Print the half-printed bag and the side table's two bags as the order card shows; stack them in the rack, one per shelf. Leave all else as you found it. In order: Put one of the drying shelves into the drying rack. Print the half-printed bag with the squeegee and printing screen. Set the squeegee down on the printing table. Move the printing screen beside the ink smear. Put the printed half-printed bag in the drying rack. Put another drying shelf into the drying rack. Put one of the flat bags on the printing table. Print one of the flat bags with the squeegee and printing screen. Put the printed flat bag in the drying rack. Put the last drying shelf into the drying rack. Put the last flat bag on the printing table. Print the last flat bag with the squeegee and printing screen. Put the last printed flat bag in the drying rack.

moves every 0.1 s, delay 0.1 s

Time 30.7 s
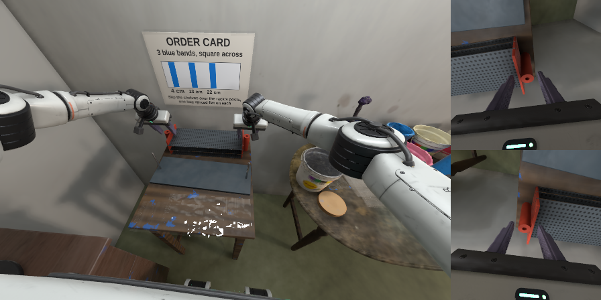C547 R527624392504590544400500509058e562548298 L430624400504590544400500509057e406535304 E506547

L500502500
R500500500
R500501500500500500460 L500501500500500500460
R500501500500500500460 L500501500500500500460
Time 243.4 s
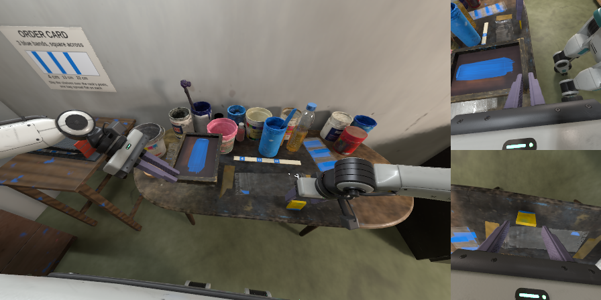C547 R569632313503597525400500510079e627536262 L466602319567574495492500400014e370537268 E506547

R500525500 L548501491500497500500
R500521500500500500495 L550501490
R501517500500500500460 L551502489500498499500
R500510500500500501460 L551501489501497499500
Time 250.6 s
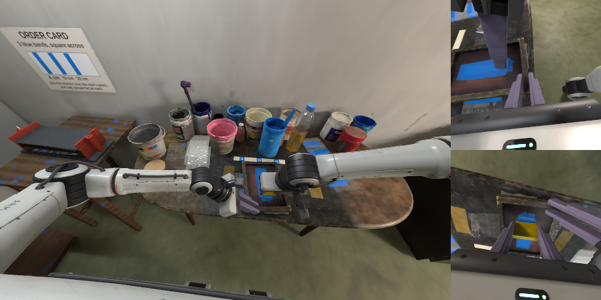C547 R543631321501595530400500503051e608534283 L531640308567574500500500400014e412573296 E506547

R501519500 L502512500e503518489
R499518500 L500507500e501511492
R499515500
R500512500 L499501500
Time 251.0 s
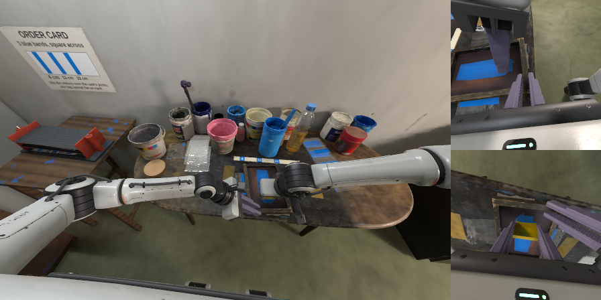C547 R544640321501595530400500503051e608540283 L533644308568574500500500400014e415581292 E506547

R500508500
R500504500
hold
L500501500
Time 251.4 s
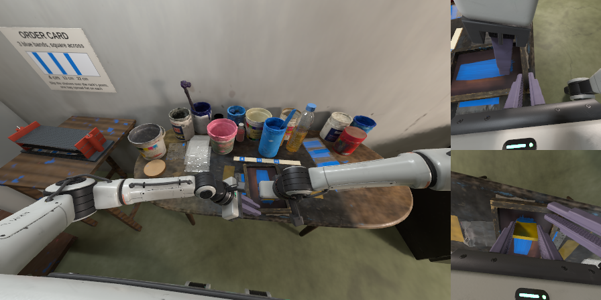C547 R544641321501595530400500503051e607541283 L532644309568574500500501400014e415581292 E506547

hold
R500504501
R500504510
R501504520
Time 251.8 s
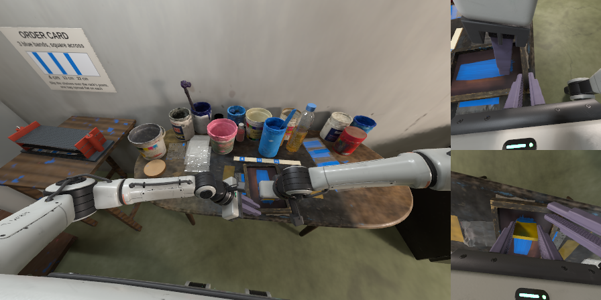C547 R544641322501595530400500503051e607541284 L532644309568574501500501400014e415581292 E506547

R501504526501501500500
R501504524
R501504524
R502504525e490497507
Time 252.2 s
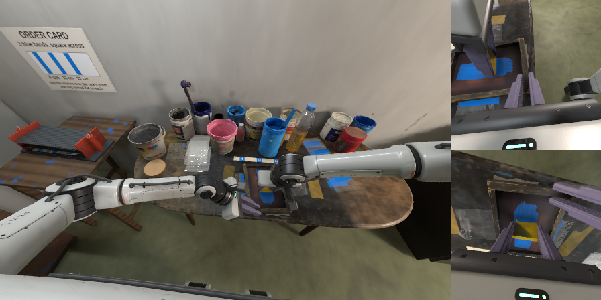C547 R544641332501595531400500504051e605541285 L532644309568574501500501400014e415581292 E506547

R502503525e491499506
R502503525e490503506
R501503524
R501503524
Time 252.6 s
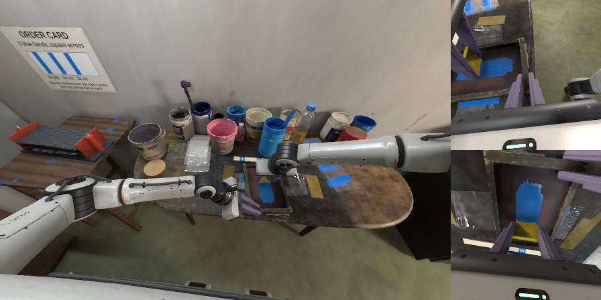C547 R545641343501595530400500504051e601540288 L532644309568574501500501400014e415581292 E506547

R501503525
R501503524
R501503521
R501503517
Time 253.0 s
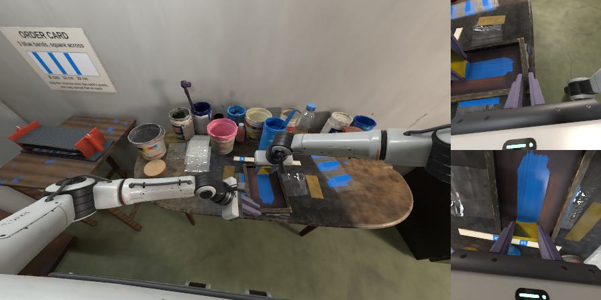C547 R545641354501595530400500504051e596542290 L532644309568574501500501400014e415581292 E506547

R501503510
hold
hold
R500491500
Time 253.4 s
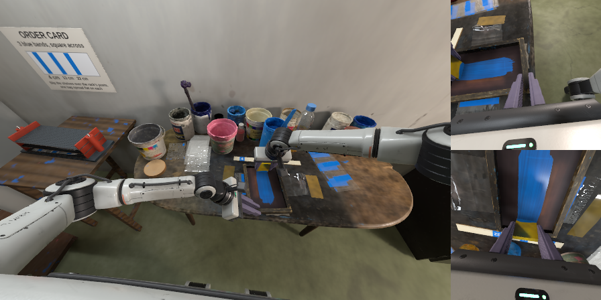C547 R545641357501595530400500504051e594542292 L532644309568574501500501400014e415581292 E506547

R500479500 L500499500
R503467501 L500491500e499501498
R508465501498500500500 L502482500e500504497
R523477503495500500500 L510479501e508507497
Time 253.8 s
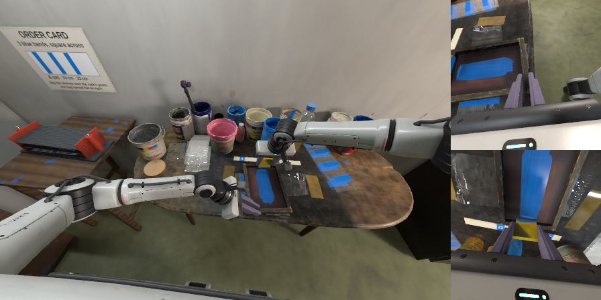C547 R546631357501595530400500504051e596538290 L532642308567574500500500400014e414581291 E506547

R538492505493500500500 L520483500e518512497
R543499506493500501500 L533490500e532520494
R539502505494500500500 L541497499e543526489
R525507503496500499500 L539502499e543525485
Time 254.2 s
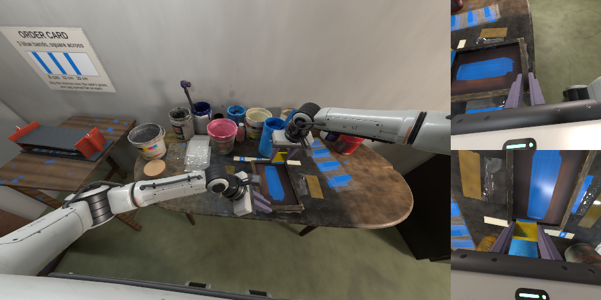C547 R562627359500598521400499504051e602535287 L543636308567574500500500400014e422586290 E506547

R512512501498500499500 L530506500e535521483
R504509501 L517511500501499499500e522516483
R501505501 L506515500e509510487
R499511500 L501515500
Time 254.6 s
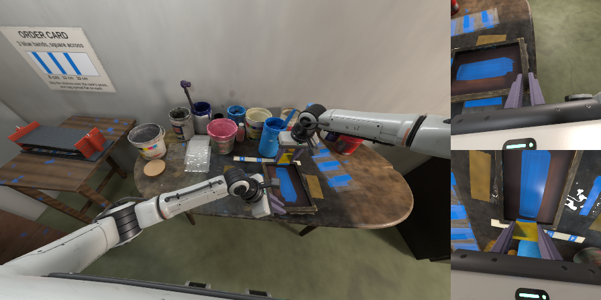C547 R567631360501598518400500504051e602538287 L554640307567574500500500400014e438595283 E506547

R499520500 L499513500
R500522500 L499508501
R501519500
R500515500
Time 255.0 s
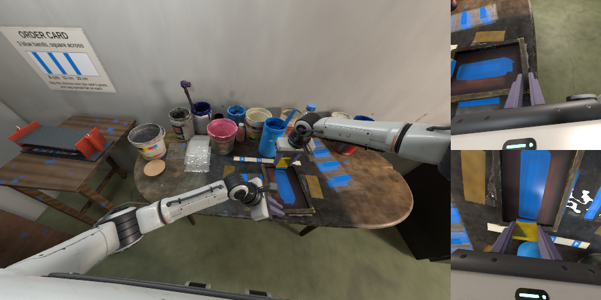C547 R567639360501598518400500503051e601541288 L554644308568574501501500400014e438597281 E506547

R499511500
R500505500
R500504500500500500500
hold
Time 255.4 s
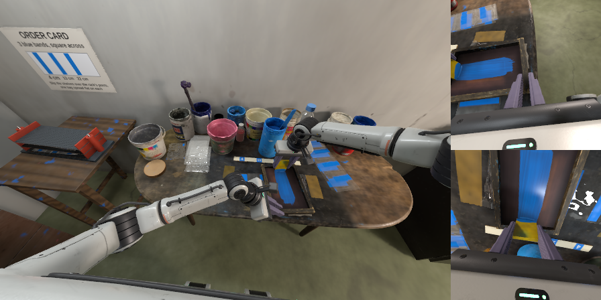C547 R567642360501598518400500503051e600544288 L554644308568574501501501400014e438597281 E506547

hold
R500504488
R499505477
R500505469 L500501500
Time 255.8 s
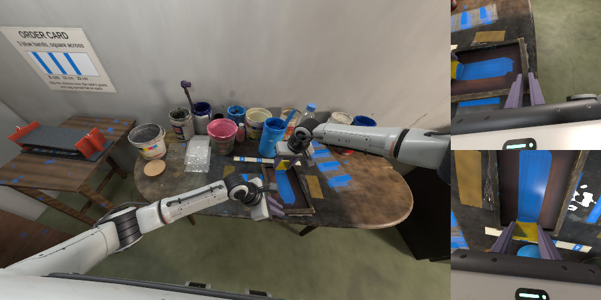C547 R567641357501598519400500504051e601543287 L554644308568574501500501400014e438597281 E506547

R500504468
R500504468
R500504469
R500504469e512495490
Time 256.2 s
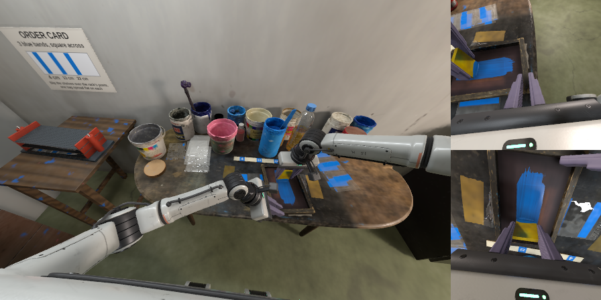C547 R566642344501598519400500503051e609541282 L554644308568573501500501400014e438597281 E506547

R500504469e512493490
R500504469
R500503469
R501503473
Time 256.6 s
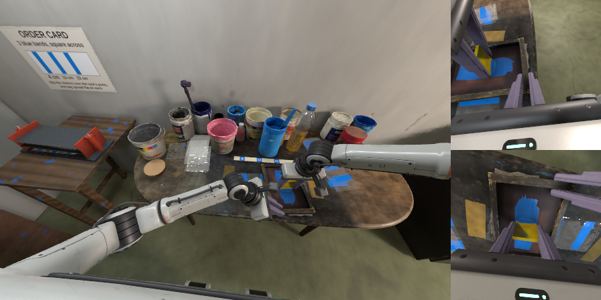C547 R566641332501598519400500503051e615538277 L554643308568573501501500400014e438597281 E506547

R500503479
R500503487
hold
hold
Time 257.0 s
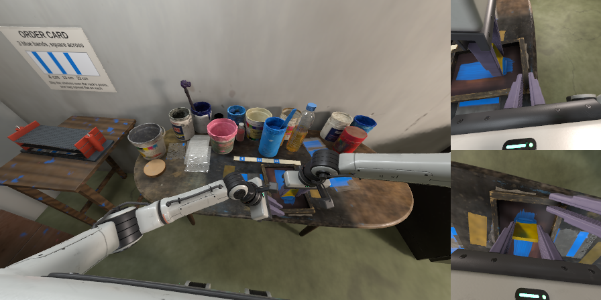C547 R566641325501598519400500503051e618538274 L554644308568573501501500400014e438597281 E506547

R501496504499500500500
R501491514500499500500
R500491531502499500500
R500496542503499500500
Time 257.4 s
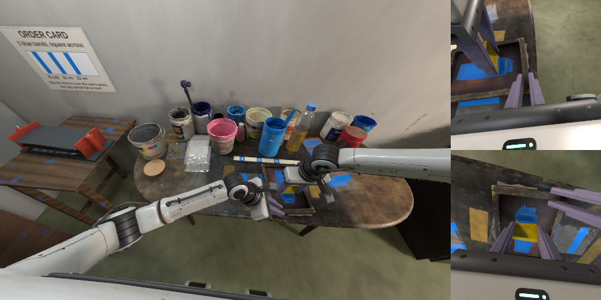C547 R566639329501598519400500502051e617537274 L554644308568573501501500400014e438597281 E506547

R501499546503498500500
R501499547504498500500
R501499544504499500500
R501500538503499500500
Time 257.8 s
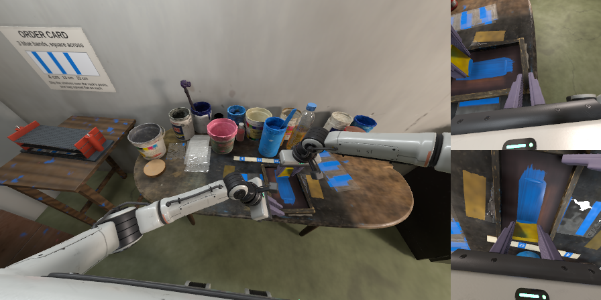C547 R566639349500597523400500500051e610539281 L554644308568574501501501400014e438597281 E506547

R501504526
R500507515502500500500
R500506507
hold
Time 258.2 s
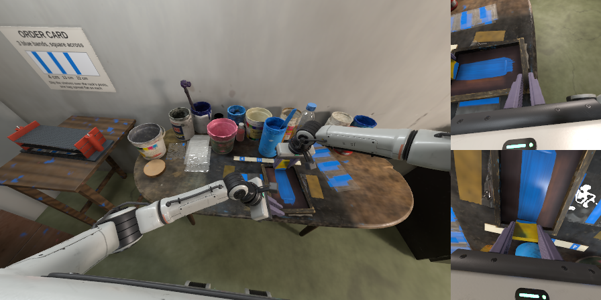C547 R567641359500597526400500499051e604542285 L554644308568574501501501400014e438597281 E506547

hold
hold
hold
R501501500
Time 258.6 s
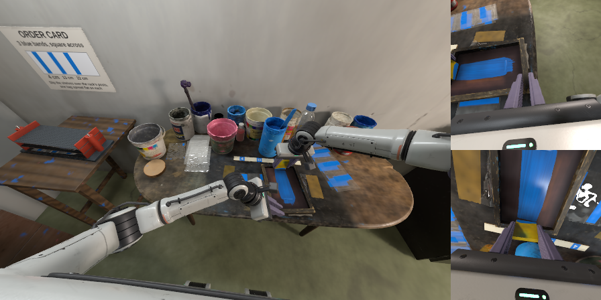C547 R567641360500597526400500499051e604542286 L554644308568574501501501400014e438597281 E506547

R500503500499500500521
R500503500
R500501500500500500500
hold
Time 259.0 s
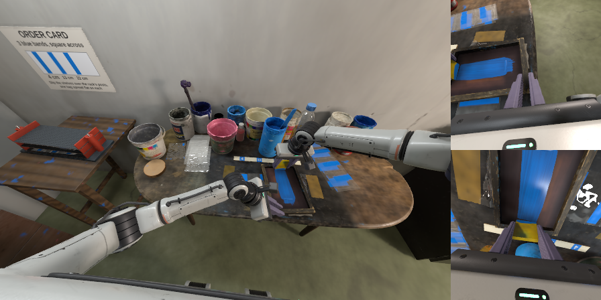C547 R567641360500597525400500499051e603543286 L554644308568574501501501400014e438597281 E506547

hold
hold
R500499499
R500492498
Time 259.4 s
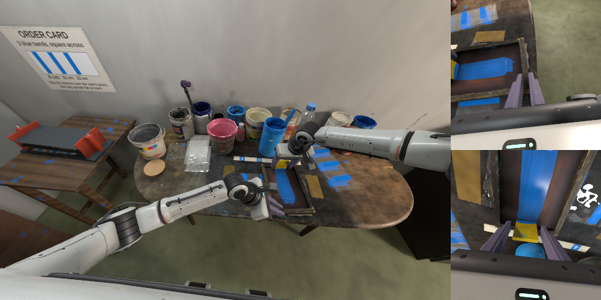C547 R567641360500597526400500499072e603543286 L554644308568574501501501400014e438597281 E506547

R500485497
R501480496
R501479495500500500497e507484496
R502478494499500500500
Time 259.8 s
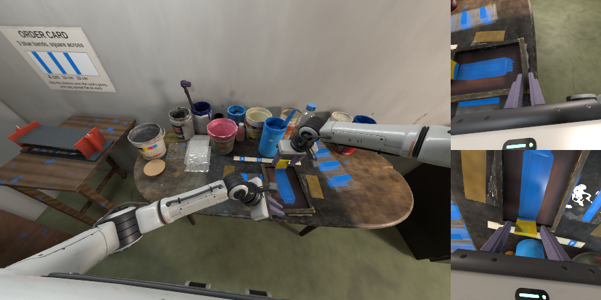C547 R567634358500597526400500499072e606539284 L554644308568574501501500400014e438597281 E506547

R504478492498500500500 L500500500
R510482487496501500487 L500494500
R517488484494501500477 L499487500
R521492482492501500500 L493482501501500500500
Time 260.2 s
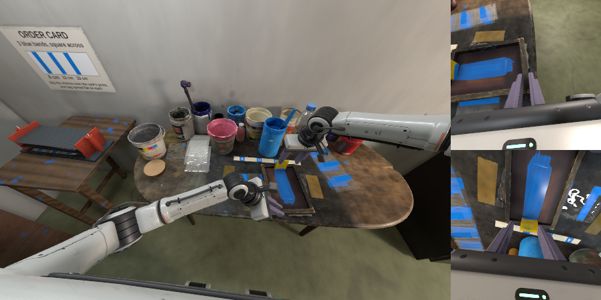C547 R572626352500598521400500500046e611533280 L554641307567574500501500400014e438597281 E506547

R523494481491501500489 L485484501
R523497480491501500500 L476490501
R522498481492501500492 L469497499
R519498484493501500500 L467500499e467497495
